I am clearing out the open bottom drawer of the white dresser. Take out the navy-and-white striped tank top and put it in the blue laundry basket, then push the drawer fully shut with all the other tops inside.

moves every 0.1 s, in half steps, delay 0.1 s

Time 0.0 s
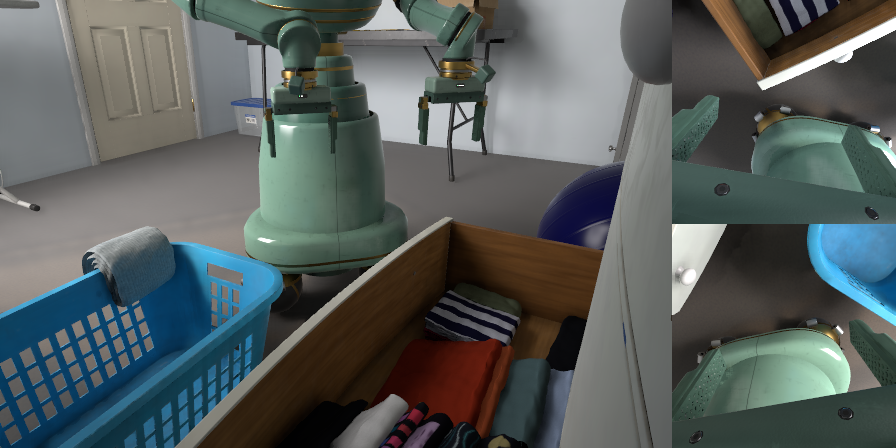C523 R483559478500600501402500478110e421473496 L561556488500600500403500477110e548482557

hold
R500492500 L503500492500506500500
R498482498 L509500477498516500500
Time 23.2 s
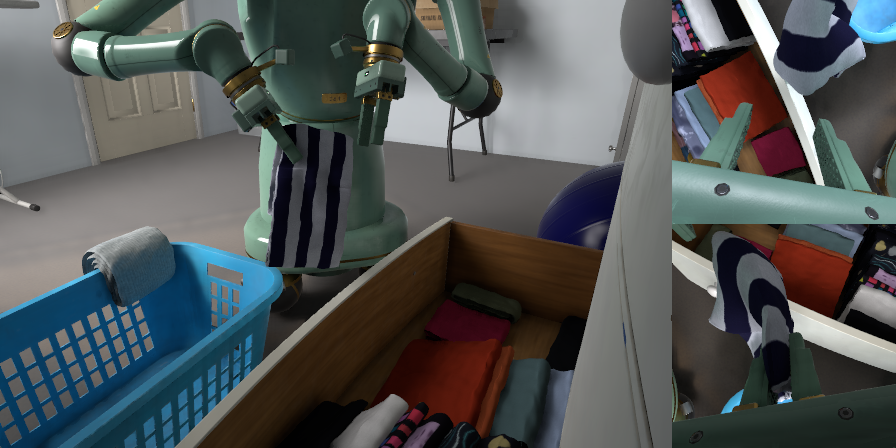C523 R482552439556581485498483402011e385508472 L515549448485594469469525592055e576534497

R401500481505538507500 L498560518485476492500
R403500481505538507500 L497570521483472492500
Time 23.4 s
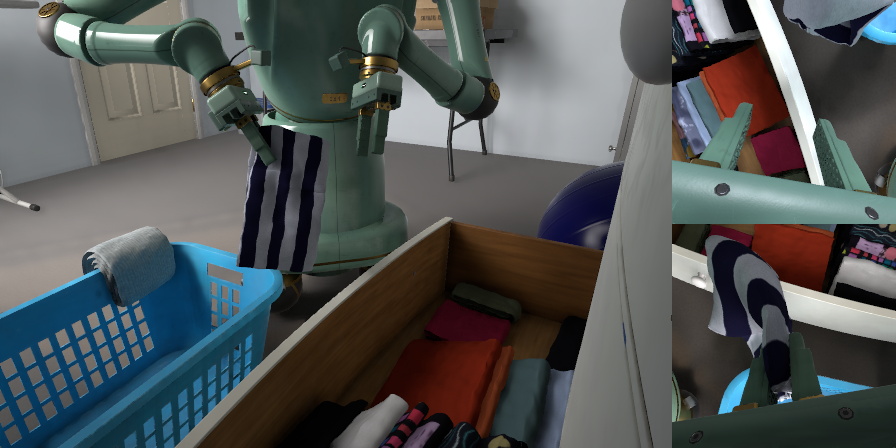C523 R471552437552583479485485402011e378500475 L515554449490593465463530588055e576535501

R399502481505538507500 L497576523483470490500
R390504480507538507500 L498580527483468490500
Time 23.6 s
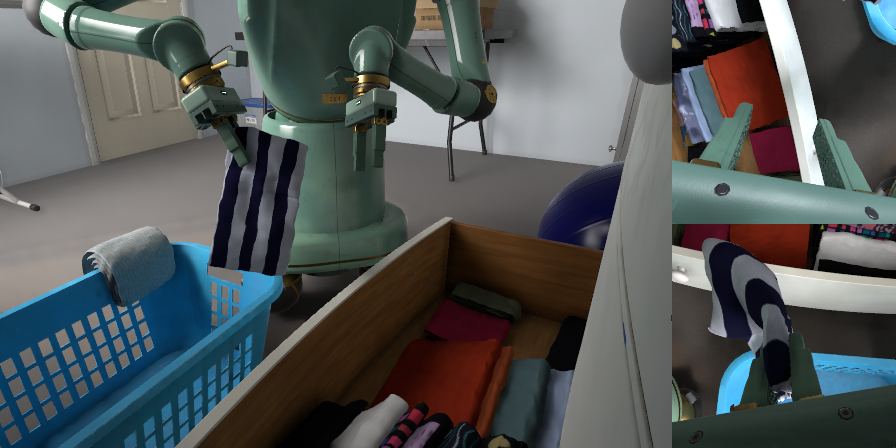C523 R461552435546585474473486405011e373491478 L515562451497591458455536582055e576537505

R388504481507538509500 L498580527480468489500
R390504480505538509500 L500580526480468489500
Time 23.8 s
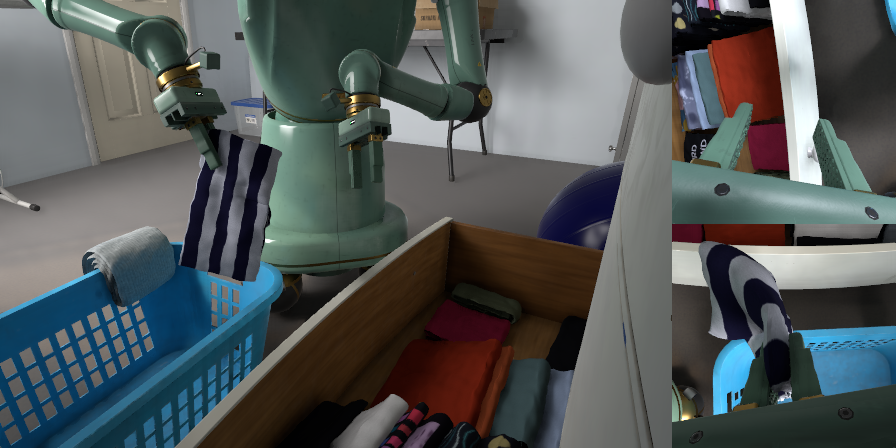C523 R449553432540587471461487409011e369480479 L515571454506588453448543573055e575538509

R395506482505538507500 L500578526481468491500e473510526
R399506483505538507500 L500578526481468491500e466510521
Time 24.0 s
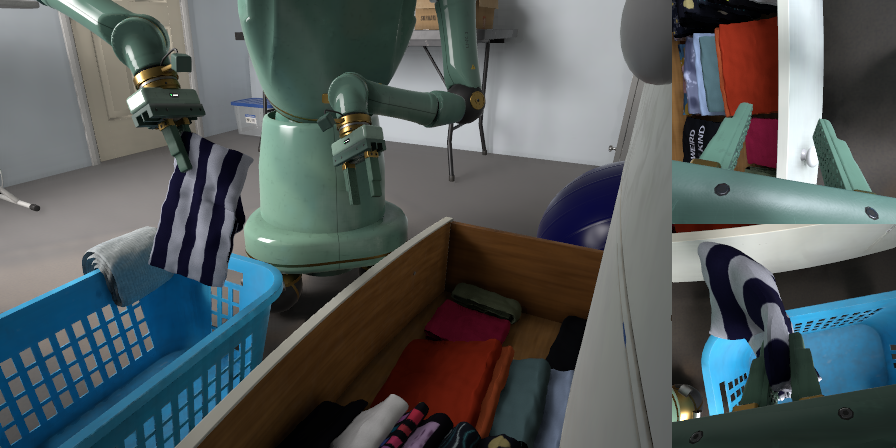C523 R438554430533589467449487415011e368468479 L515579457515584448442550564055e573540513

R405512485505538509500 L499580522481468491500
R411518486505538509500 L500578516483470490500
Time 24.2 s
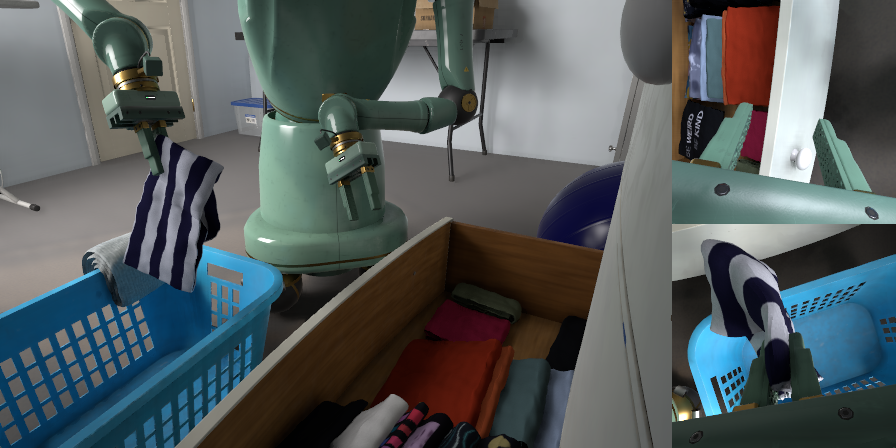C523 R428554429526590465439488422011e368459479 L515588459525579444437557553055e569541515

R420526489505538507500 L502576512483470490500
R428536490505538507500 L505574507483468490500
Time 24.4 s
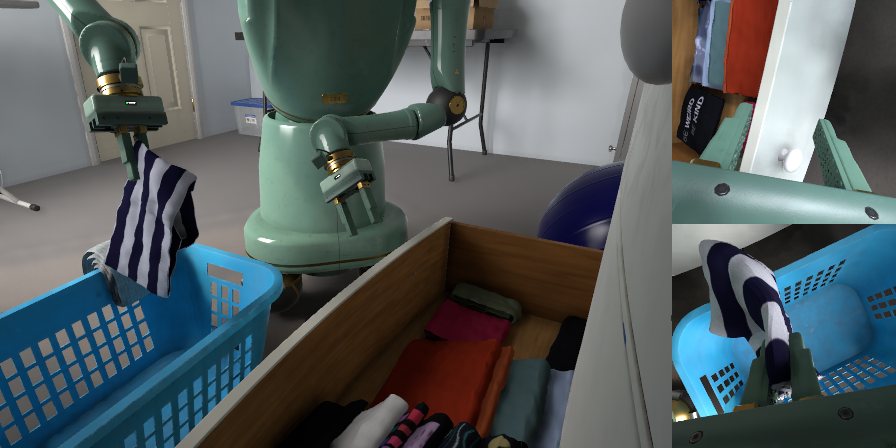C523 R419557427519591464429487431011e368456479 L515596460534574442434562542055e564542517

R436554490505534507500 L505566505485472490500
R440572492503530508500 L504554503487476492500
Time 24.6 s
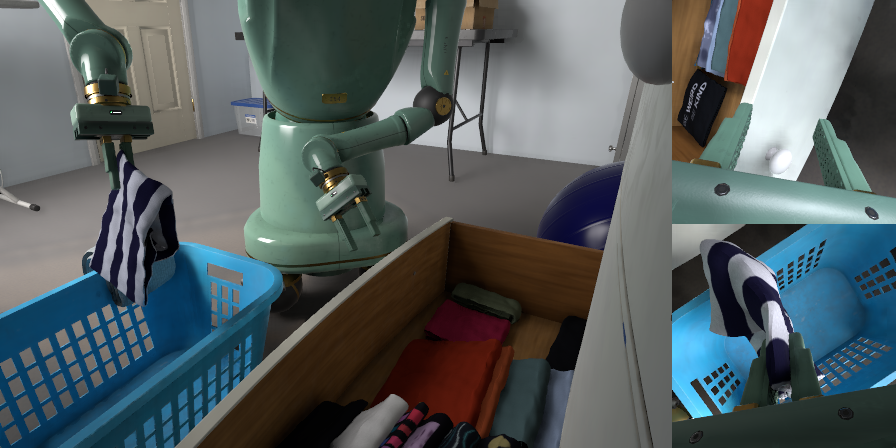C523 R412561426512592464421487440011e368457479 L516604461543569442432567529055e557542518

R453590494503526508500 L502542502489482495500
R467604496503522506500 L502530502494488497500
